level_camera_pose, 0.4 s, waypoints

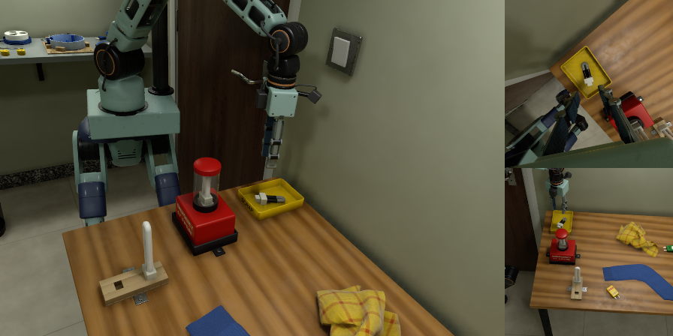R 92 441 779, 0 100 0, 17 0 -99, 45. Camera 597, 6 53 85, 99 -11 0
R523610445500600500517500401045

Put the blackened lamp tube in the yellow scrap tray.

R523608445499600501517501401045
